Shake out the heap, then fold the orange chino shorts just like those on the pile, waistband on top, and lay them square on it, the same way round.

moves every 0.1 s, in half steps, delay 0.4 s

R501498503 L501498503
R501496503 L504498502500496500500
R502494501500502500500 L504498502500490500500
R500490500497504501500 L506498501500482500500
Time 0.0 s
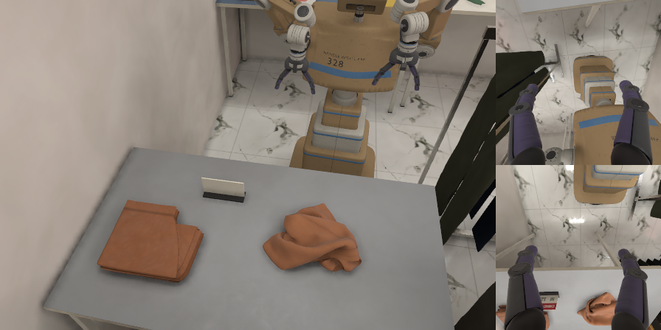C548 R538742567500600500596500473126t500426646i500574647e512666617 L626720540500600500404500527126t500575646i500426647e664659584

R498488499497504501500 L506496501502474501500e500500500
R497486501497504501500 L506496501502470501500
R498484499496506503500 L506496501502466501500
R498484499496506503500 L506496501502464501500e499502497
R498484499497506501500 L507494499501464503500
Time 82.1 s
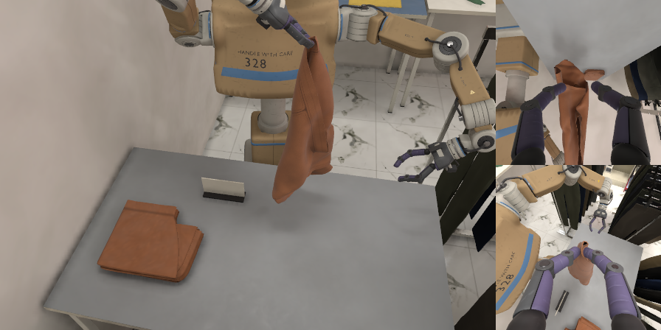C548 R530624458569571516520503402000t500495647i500512648e448607498 L608729443421561504494500400039t500528646i500473647e638659495

hold
hold
hold
hold
hold
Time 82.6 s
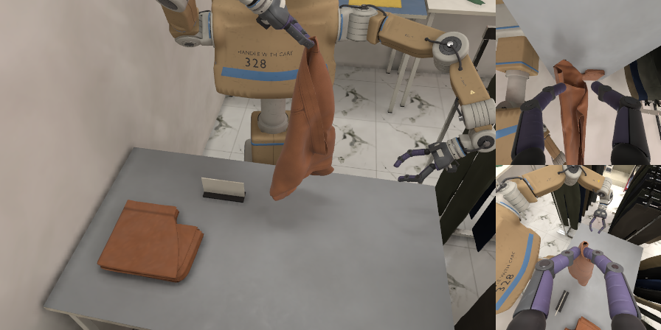C548 R530624458569571516520503402000t500495647i500512648e448607498 L608729443421561504494500400039t500528646i500473647e638659495

hold
hold
hold
hold
hold
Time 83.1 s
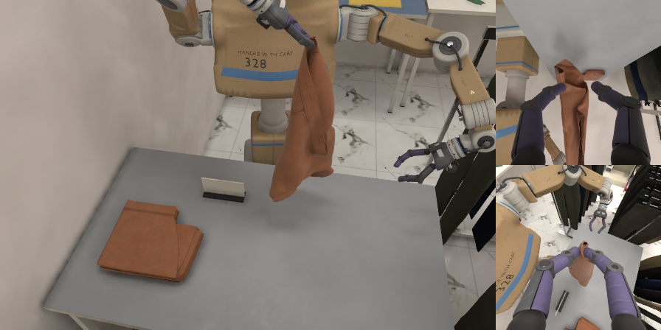C548 R530624458569571516520503402000t500495647i500512648e448607498 L608729443421561504494500400039t500528646i500473647e638659495

hold
hold
hold
hold
hold
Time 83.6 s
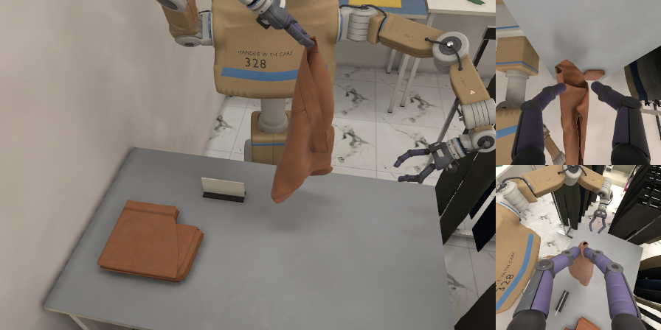C548 R530624458569571516520503402000t500495647i500512648e448607498 L608729443421561504494500400039t500528646i500473647e638659495

hold
hold
hold
hold
R496498503502508501500
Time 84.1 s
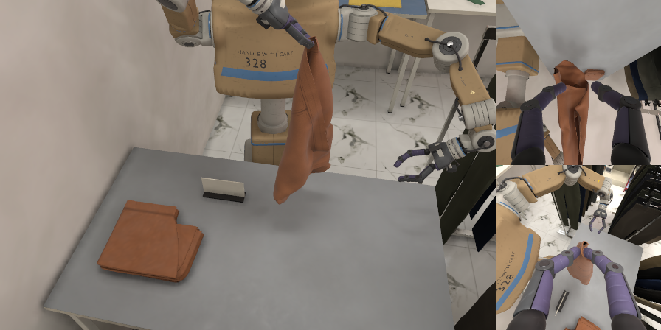C548 R530624458569571516520503402000t500495647i500512648e448607498 L608729443421561504494500400039t500528646i500473647e638659495

R495498502506514501500
R492496503511522501500
R492496503512528502500
R491496500514532503500
R491496500515534501500
R491496500517534502500
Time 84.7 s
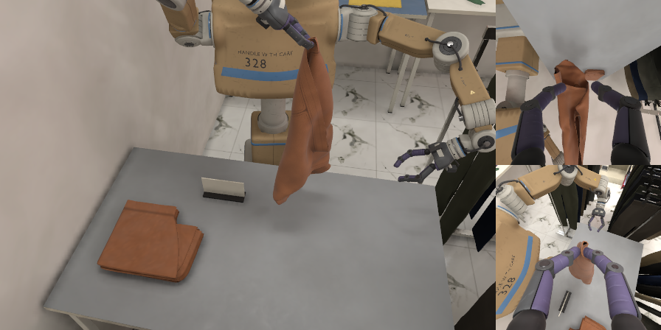C548 R530625458569571514514506401000t500495647i500512648e448606499 L608729443421561504494500400039t500528646i500473647e638659495

R491498500517536502500
R493498501516536504500
R491496500516536504500
R491494500516536504500
R493496501517536502500
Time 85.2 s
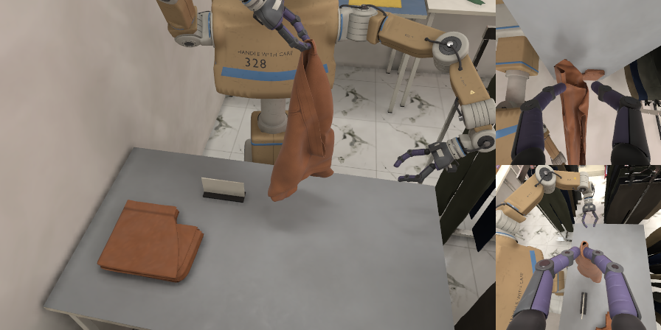C548 R529624456570571504485520403000t500495647i500512648e444603502 L608729443421561504494500400039t500528646i500473647e638659495

R493498501517536502500
R491496500517536502500
R491496500514534503500
R493496501516536504500
R493496501517536502500
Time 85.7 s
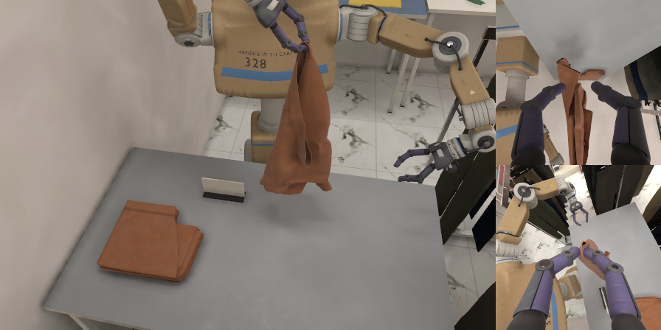C548 R528624455568573492455533417000t500495647i500512648e443601506 L608729443421561504494500400039t500528646i500473647e638659495

R494498499517536498500
R494496499516534495500
R491496500516534495500
R491496500516534495500
R491498500517536493500
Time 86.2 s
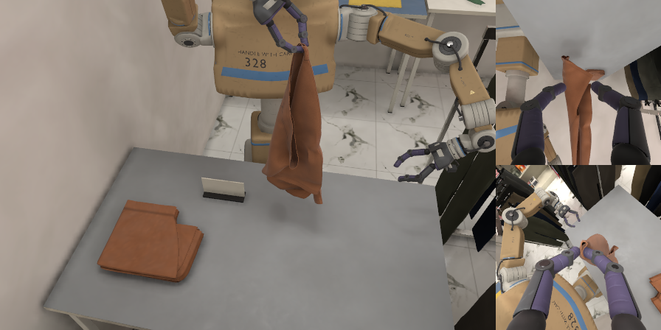C548 R527624454562576483432542441000t500495647i500512648e446599509 L608729443421561504494500400039t500528646i500473647e638659495

R493498501517536493500
R491498500516536495500
R492496498516536495500
R494496499517534493500
R494498499517534493500
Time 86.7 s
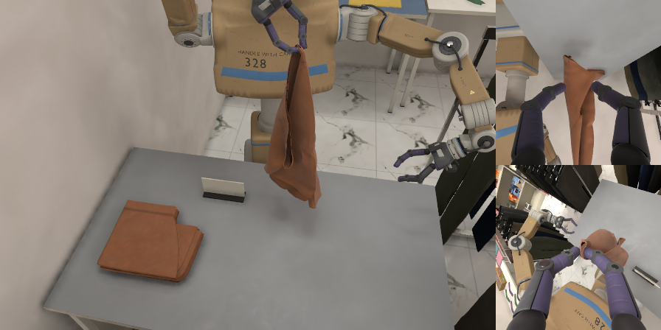C548 R526624453560576476420553471000t500495647i500512648e446598511 L608729443421561504494500400039t500528646i500473647e638659495

R491498500517536493500
R493496501516534495500
R493496501516534495500
R495496502516536495500
R495498502517536493500
